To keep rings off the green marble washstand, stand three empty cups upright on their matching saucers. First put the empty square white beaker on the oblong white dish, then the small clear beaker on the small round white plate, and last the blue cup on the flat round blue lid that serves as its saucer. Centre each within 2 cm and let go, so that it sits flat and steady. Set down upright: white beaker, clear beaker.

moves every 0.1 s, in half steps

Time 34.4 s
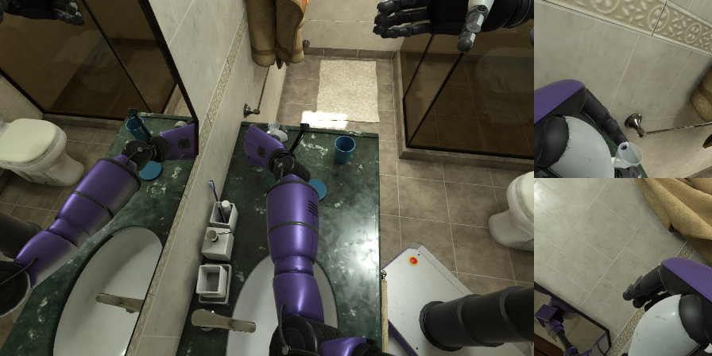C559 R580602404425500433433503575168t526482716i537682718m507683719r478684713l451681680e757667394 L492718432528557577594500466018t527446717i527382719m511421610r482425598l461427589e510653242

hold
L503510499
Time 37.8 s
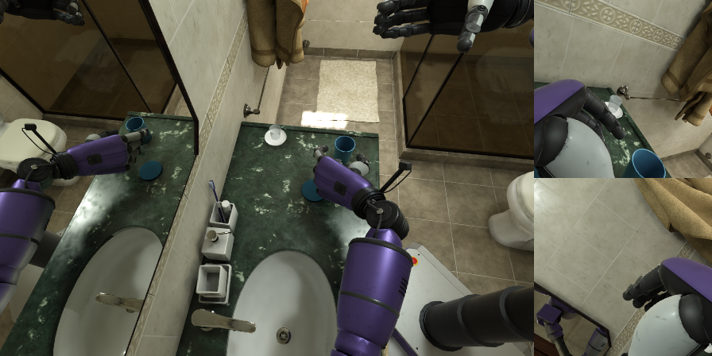C559 R580602404425500433433503575168t526482716i537682718m507683719r478684713l451681680e757667394 L549706391529554579594500466063t526480717i527358719m511424630r483430616l462431605e523666204

hold
L510520520
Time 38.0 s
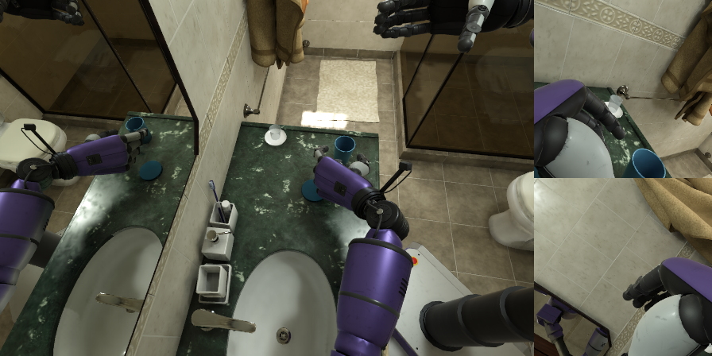C559 R580601404425500433433503575168t526482716i537682718m507683719r478684713l451681680e757667394 L549706391529554579594500465063t526480717i527358719m511424630r483430616l462431605e523665204

L518540542t500492500i500504500
L522544551t500491500i500505500e530528567
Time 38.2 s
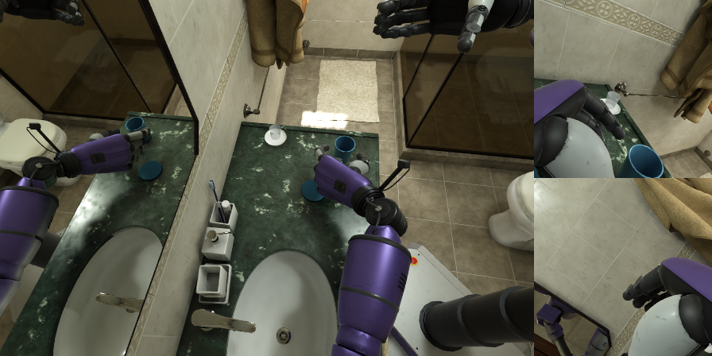C559 R580601404425501433433503575168t526481716i537682718m507683719r478684713l451681680e757667394 L551709394530554579594500465062t526479717i527358719m511424630r483430616l462431605e526668208

L518536542i500505500e526522561
L512524526t500496500i500505500e519516549
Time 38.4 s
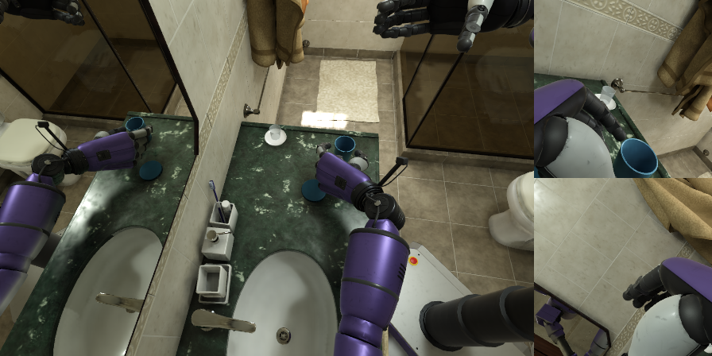C559 R580602405425500433433503575168t526482716i537682718m507683719r478684713l451681680e757667394 L553714401530554579593500464052t527471717i527362719m511424630r483430616l462431605e529671213

L508514511t500497500i500505500e511508536
L505506507i500505500
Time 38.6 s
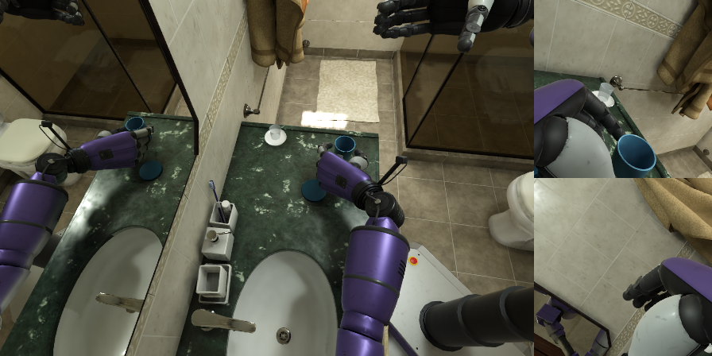C559 R580602404425501433433503575168t526481716i537682718m507683719r478684713l451681680e757667394 L554716402530554579594500465049t527470717i527365719m511424630r483430616l462431605e530672215

L504504506t500497500i500505500
L503504504t500497500i500505500
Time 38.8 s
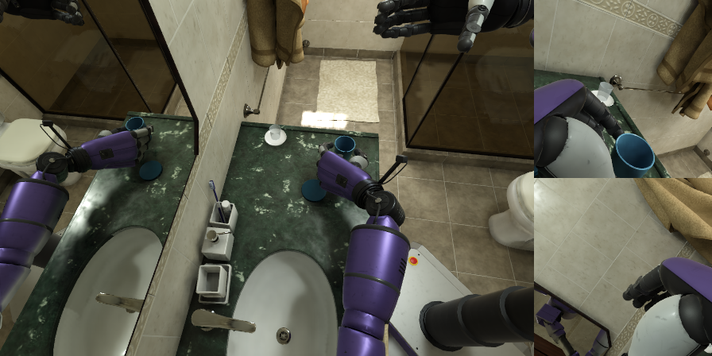C559 R580601404425501433433503575168t526481716i537682718m507683719r478684713l451681680e757667394 L554717403530554579594500465046t527469717i527368719m511424630r483430616l462431605e531672216

Lt500496500i500504500
Lt499496500i499504500
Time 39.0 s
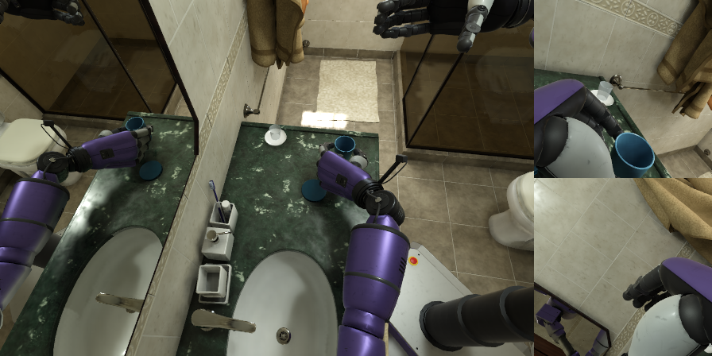C559 R580602404425500433433503575168t526482716i537682718m507683719r478684713l451681680e757667394 L554717403529554579594500465043t527466717i527371719m511424630r483430616l462431605e531672216

Lt499495500i499504500
Lt500494500i500505500
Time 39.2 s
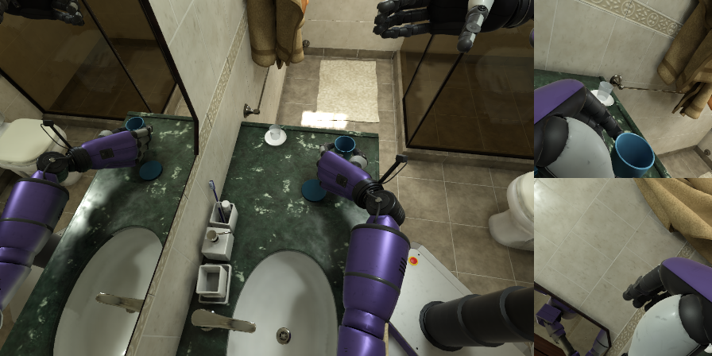C559 R580602404425500433433503575168t526482716i537682718m507683719r478684713l451681680e757667394 L554717403529554579594500465039t526464718i526373719m511424630r483430616l462431605e531672216

Lt500496500i500502500
Lt501492499i501507499m500500497r500500497l501500497
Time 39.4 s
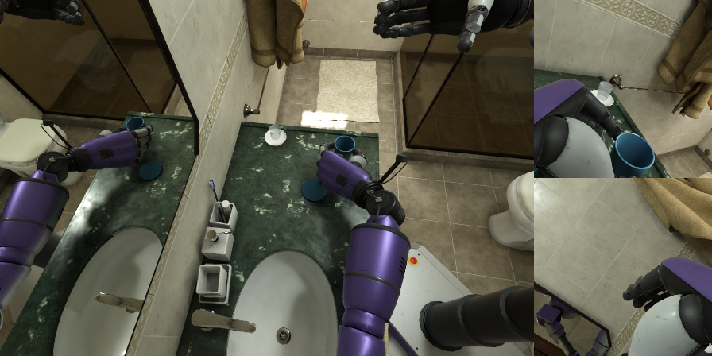C559 R580602404425500433433503575168t526482716i537682718m507683719r478684713l451681680e757667394 L554717403529554579594500465037t526462718i526374720m511424630r483430616l462431604e531672216

L501488498t501487498i501512498m500501494r500500495l501499495
L501468498t501486497i501514497m500501494r500500495
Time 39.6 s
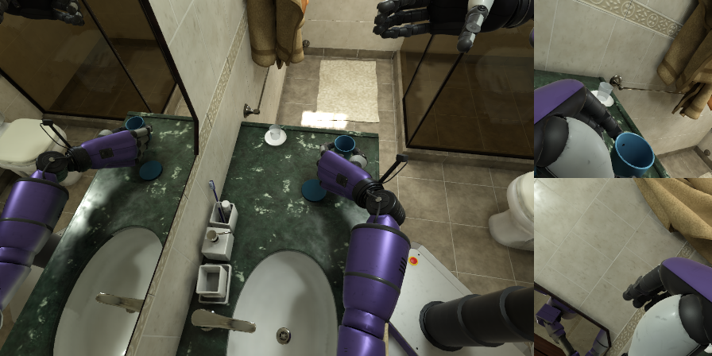C559 R580602404425500433433503575168t526482716i537682718m507683719r478684713l451681680e757667394 L554716403529554579594500465036t526461718i526374720m511425625r483430612l463431601e531672216

L492450485t501484497i501516497m500500494r500500495l501499496e471482510
L470442461500500500500i502516497m500500494r500499495l501499496e451468486
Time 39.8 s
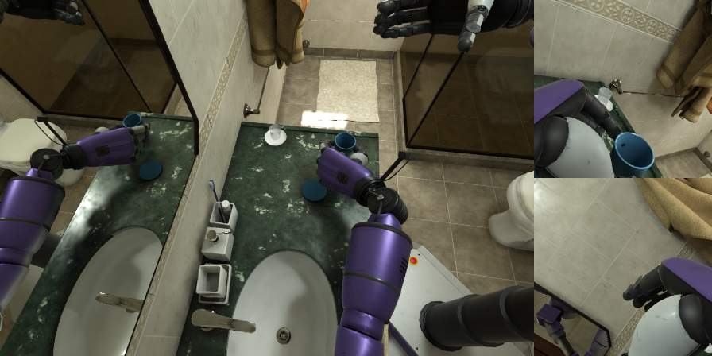C559 R580602405425500433433503574168t526481716i537682718m507683719r478684713l451681680e757667394 L553710401529554579594500466035t526461717i526375719m511425621r483430609l463430598e529671215

L448450437m500500495r500499495l501499496e442456459
L435472422m500500495r499499495l500499496e443448439
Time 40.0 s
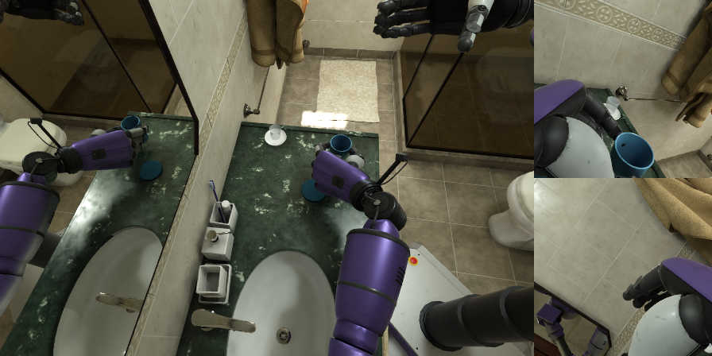C559 R580602404425500433433503574168t526482716i537682718m507683719r478684713l451681680e757667394 L546705394528554579594500466035t526461717i526375719m511425618r483429605l463429595e524667209

L431490418m500500495r499499495l500499496e448446428
L430500415m500499495r499499495l500499496e455446427
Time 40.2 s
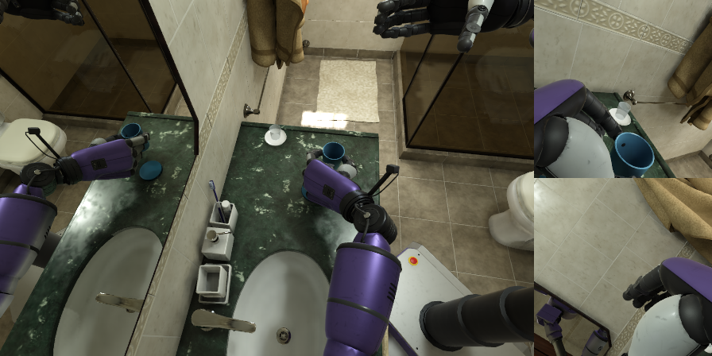C559 R580602404425500433433503575168t526482716i537682718m507683719r478684713l451681680e757667394 L539704385529554579594500466035t526461717i526375719m511425614r483429602l462428593e518661200

L431504418m500499496l500499496e461448433
L437506423m500498497r500498497l500499497e470452441
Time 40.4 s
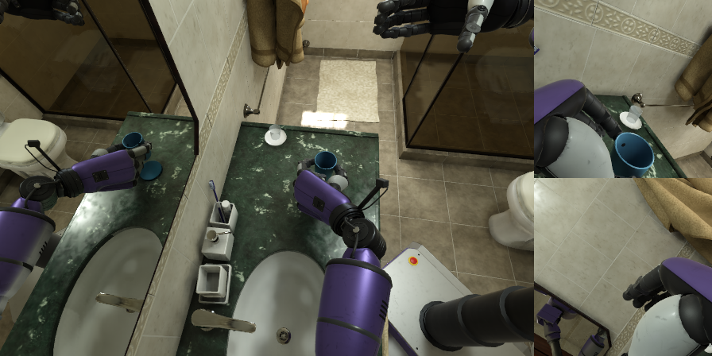C559 R580602404426500433433503574168t526481716i537682718m507683719r478684713l451681680e757667394 L531705377529554579594500465036t526461717i526375719m511424611r483428600l462428590e514654190

L448512437e481466460
L466522459m500498498r499497499e495488482
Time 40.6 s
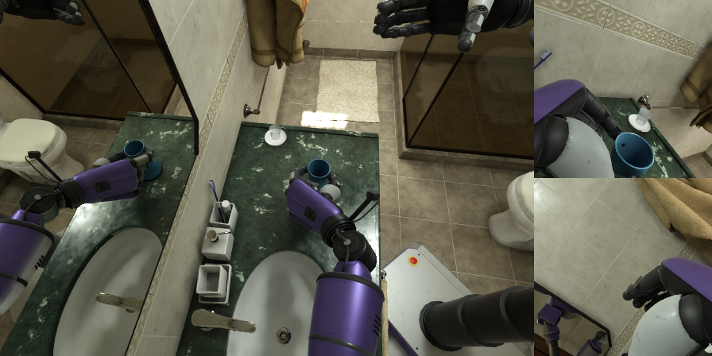C559 R580602404426500433433503574168t526482716i537682718m507683719r478684713l451681680e757667394 L526706371530554579594500465037t526461717i526375719m511422610r483427599l462427589e512649183

L485526480e503506504
L495514491e504512515
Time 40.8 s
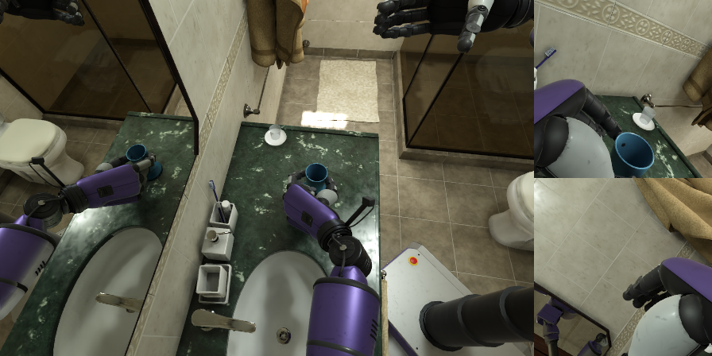C559 R580602404425500433433503575168t526482716i537682718m507683719r478684713l451681680e757667394 L525709370530553579593500465037t526461717i526375719m511421609r482426598l461427589e512649181

Le501510521
L502498496
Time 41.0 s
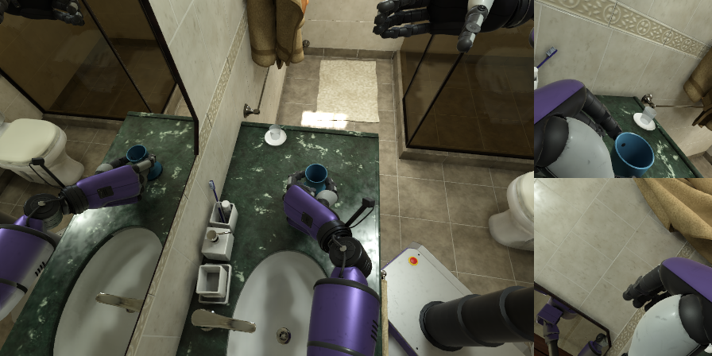C559 R580601404426500433433503574168t526482716i537682718m507683719r478684713l451681680e757667394 L525709369530553579594500465037t526461717i526375719m511421609r482425598l461427589e513649181

hold
hold
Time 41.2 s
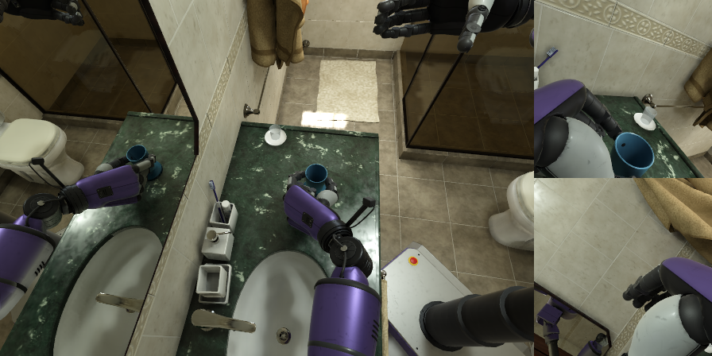C559 R580601404425500433433503575168t526481716i537682718m507683719r478684713l451681680e757667394 L525709369529554579594500465037t526461717i526375719m511421609r482425598l461427589e513649181

hold
L503498499
hold
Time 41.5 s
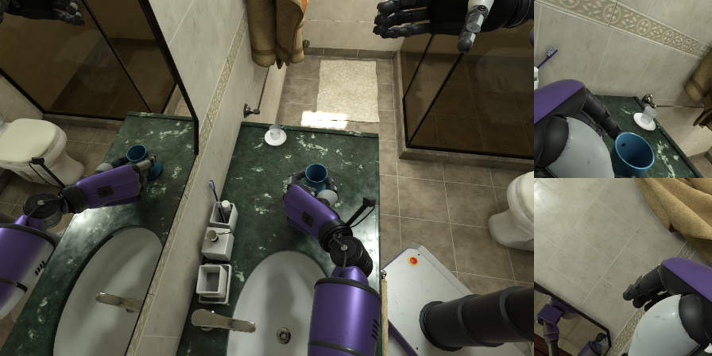C559 R580602404425500433433503575168t526482716i537682718m507683719r478684713l451681680e757667394 L525709370529554579594500465037t526461717i526375719m511421609r482425598l461427589e513649181

L501500498
hold
hold
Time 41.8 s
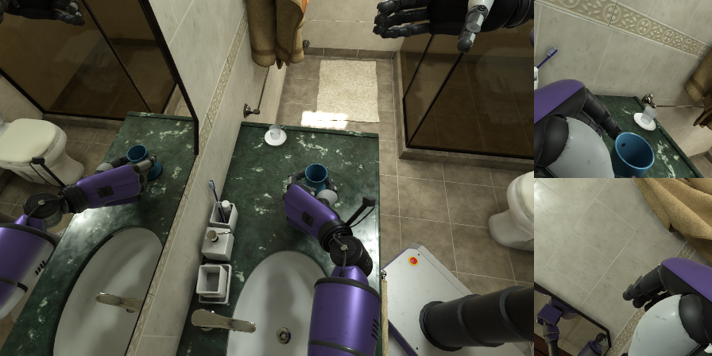C559 R580602404425500433433503575168t526482716i537682718m507683719r478684713l451681680e757667394 L525709370529554579594500465037t526461717i526375719m511421609r482425598l461427589e513649181

L502506496
L504516495
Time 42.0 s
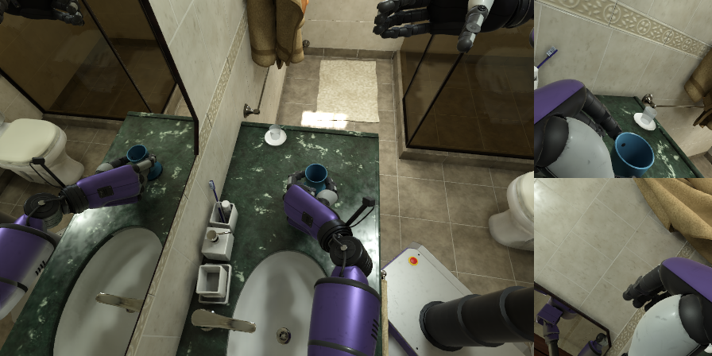C559 R580602404425500433433503575168t526482716i537682718m507683719r478684713l451681680e757667394 L525709370529554579594500465037t526461717i526375719m511421609r482425598l461427589e513650181

L504520495e506514520
L502518496t501488498i501511498r500499499e505514522
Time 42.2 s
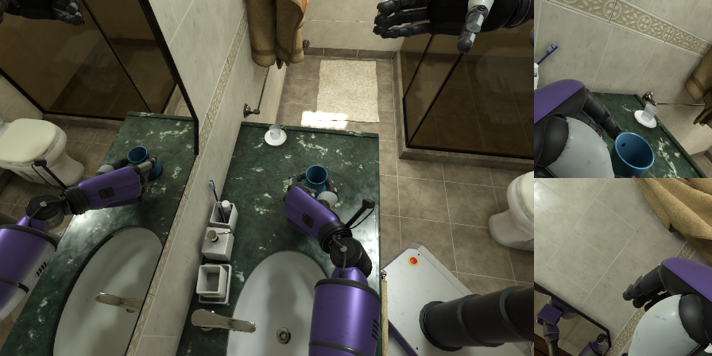C559 R580602404425500433433503575168t526482716i537682718m507683719r478684713l451681680e757667394 L525712369530554579594500465037t526461717i526375719m511421609r482425598l461427589e514651181

L499514497t500496500i500504500e503512521
L502510496t500501500i500499500r500501500l500500501e500512522
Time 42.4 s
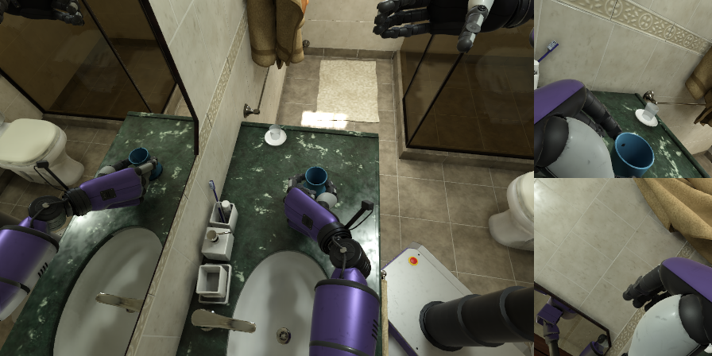C559 R580602404425501433433503575168t526482716i537682718m507683719r478684713l451681680e757667394 L525714369530554579594500465038t526462718i526374720m511421609r482425598l461427589e515651181

L502504496t500502500i500498500r500501500l500500501e499508521
Lt500503500i500497500l501500500e496506522
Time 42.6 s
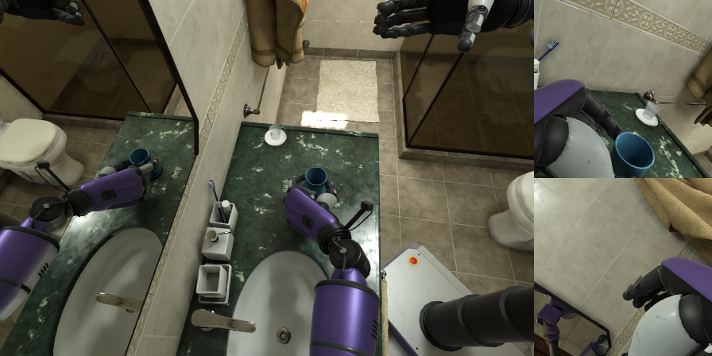C559 R580602404425501433433503575168t526482716i537682718m507683719r478684713l451681680e757667394 L525714369529554579594500465040t526463718i526372720m511421609r482426599l461427590e515652181

Lt500504500i500496500l501500500
Lt500510500i500491500m500502509r500502507l501503506
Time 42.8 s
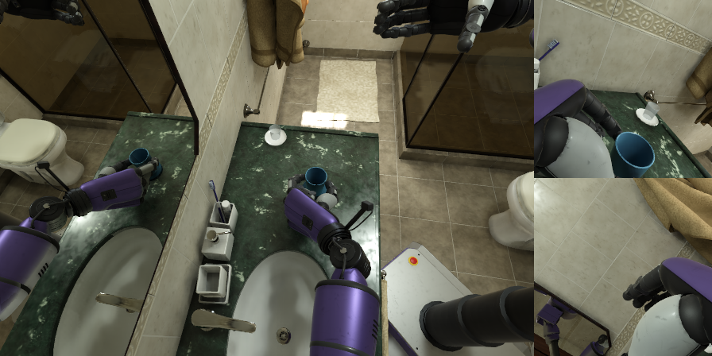C559 R580602404425501433433503575168t526482716i537682718m507683719r478684713l451681680e757667394 L525715369529554579594500465043t526465718i526370720m511421609r482426599l461427589e515652181

Lt500508500i500494500m500504513r500502506l501502505
L499484488m500503513r500502512l502503509
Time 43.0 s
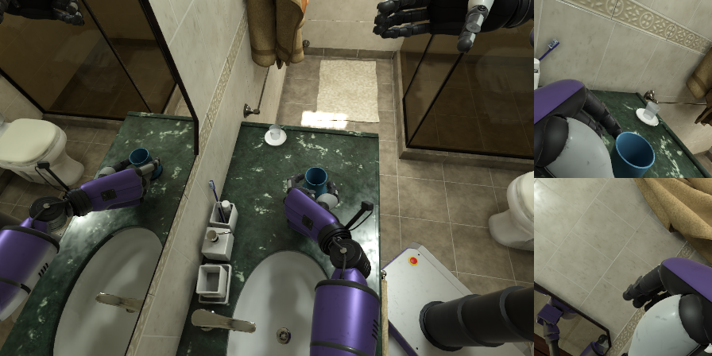C559 R580602404425500433433503575168t526482716i537682718m507683719r478684713l451681680e757667394 L525715369529554579594500465052t526472718i526364720m511424618r483428604l461430594e515652181

L493466477t501501500m499500510l501502507
L487444463t501500500m499499507r500501508l501501507e466458488
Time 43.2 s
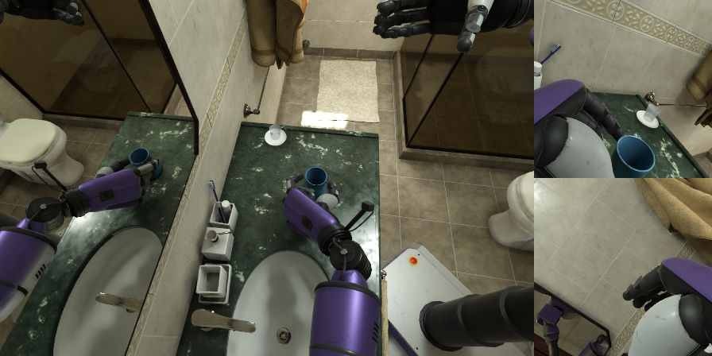C559 R580602404425500433433503575168t526482716i537682718m507683719r478684713l451681680e757667394 L525712368529554579594500466052t526473718i526364720m511425624r483429610l462431598e514649179

L486432451t500501500i500498500e459442480
L482424445t500509500i500490500l501500503e456430472
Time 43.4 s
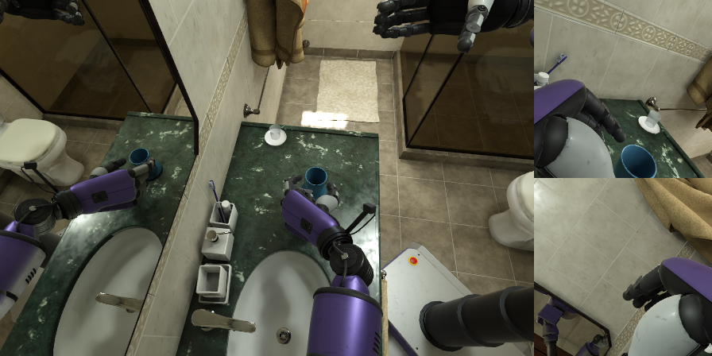C559 R580602404425500433433503574168t526482716i537682718m507683719r478684713l451681680e757667394 L523704362529554579594500466053t526473718i526364720m511424629r483430615l462431603e510643174

L480428440t500517500i500482500r500500501e457424469
L479436437t500523500i500477500m500500501e461422466
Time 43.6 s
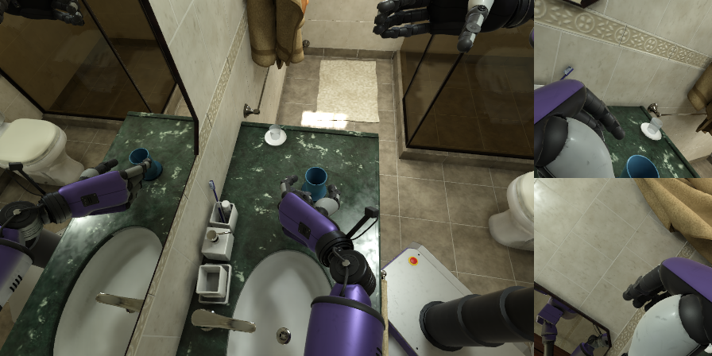C559 R580602404426500433433503574168t526481716i537682718m507683719r478684713l451681680e757667394 L520696356528554579594500467068t526482718i526353720m510424629r483430615l463432604e506634169

L478446439t500524500i500477500e469426467
L481458447t501518501i501483500e476436475
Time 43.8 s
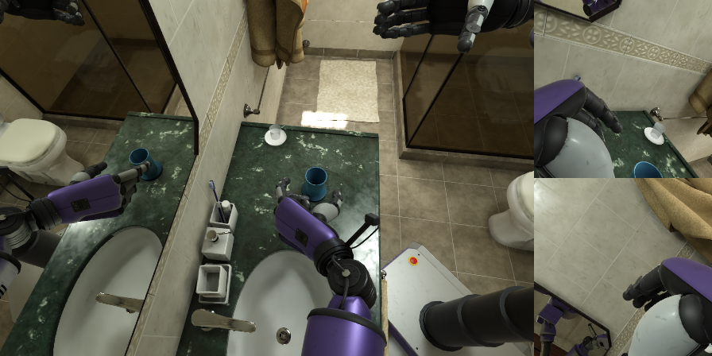C559 R580602404426500433433503574168t526482716i537682718m507683719r478684713l451681680e757667394 L518690349528555579594500466093t526499718i526336720m510424630r483430616l463432604e503624163

L485468457t501514500i501487499e484452483
L493484472t500513498i500488498e490480497
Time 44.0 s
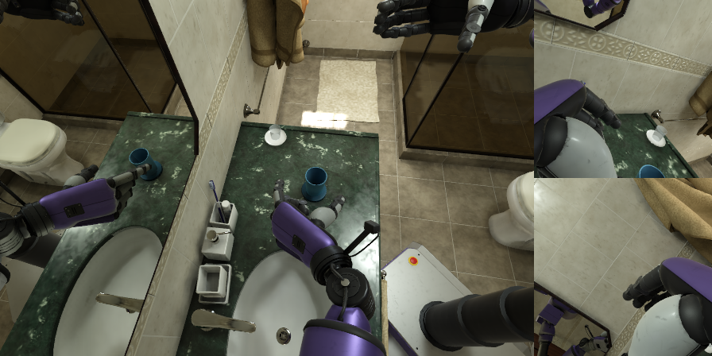C559 R580601404426500433433503574168t526482716i537682718m507683719r478684713l451681680e757667394 L517687345529554579594500466106t527508719i526328720m510424630r483430616l463432604e501617160

Li500492498e496504509
hold
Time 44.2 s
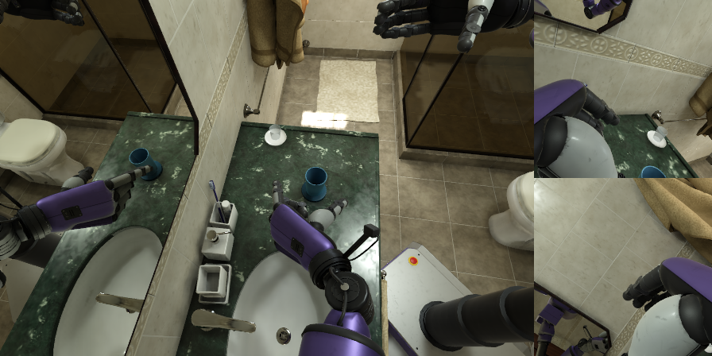C559 R580602404425500433433503575168t526482716i537682718m507683719r478684713l451681680e757667394 L516686343529554579594500466120t527518716i526319718m510424630r483430616l463432604e500615159

hold
R502498496
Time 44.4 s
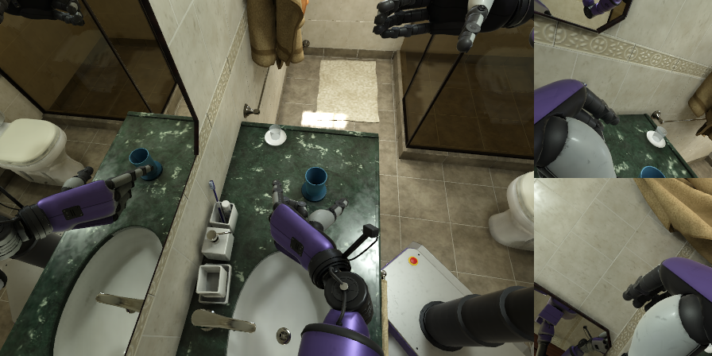C559 R580602404425500433433503575168t526482716i537682718m507683719r478684713l451681680e757667394 L516686344529554579594500465121t526519716i526318718m510424630r483430616l463432604e501615159

hold
L501498494
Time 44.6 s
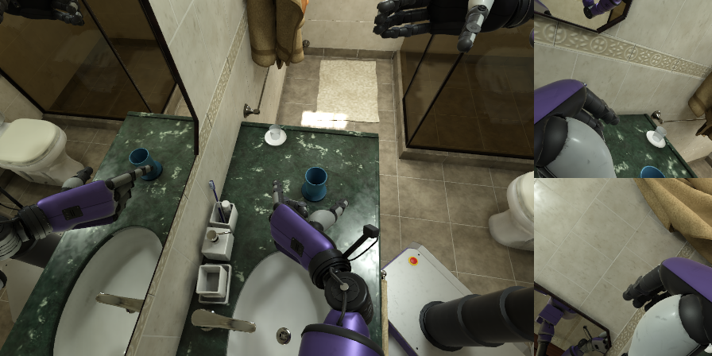C559 R580602404425500433433503575168t526482716i537682718m507683719r478684713l451681680e757667394 L516686344529554579594500465122t526519716i526318718m510424630r483430616l463432604e501615159

L499500493
hold
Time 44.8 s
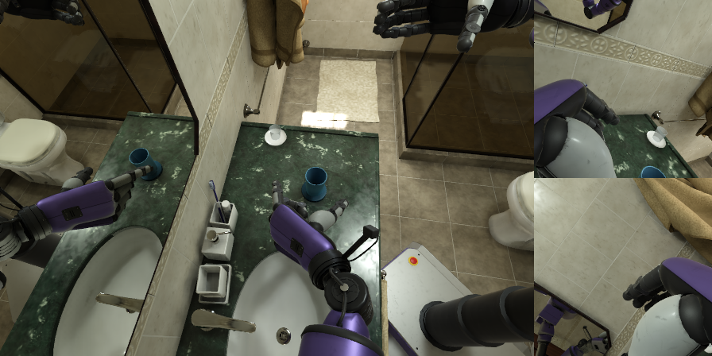C559 R580602404425500433433503575168t526482716i537682718m507683719r478684713l451681680e757667394 L516686343529554579594500465122t526519716i526318718m510424630r483430616l463432604e501614159

hold
hold
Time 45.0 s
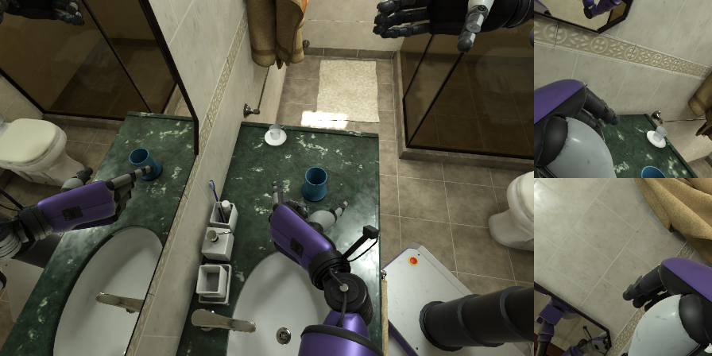C559 R580602404425500433433503575168t526482716i537682718m507683719r478684713l451681680e757667394 L516686343529554579594500465122t526519716i526318718m510424630r483430616l463432604e501614159

hold
hold
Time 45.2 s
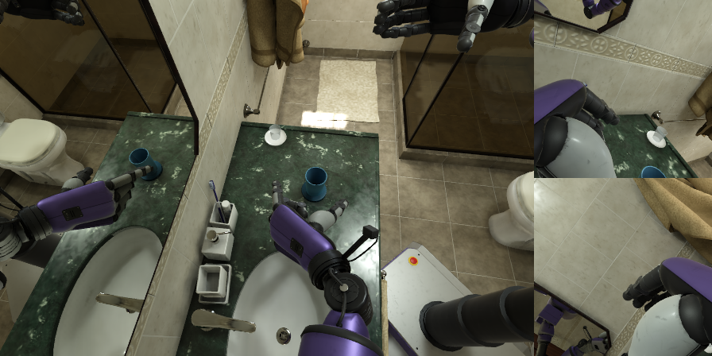C559 R580602404425500433433503575168t526482716i537682718m507683719r478684713l451681680e757667394 L516686343529554579594500465122t526519716i526318718m510424630r483430616l463432604e501614159

hold
hold
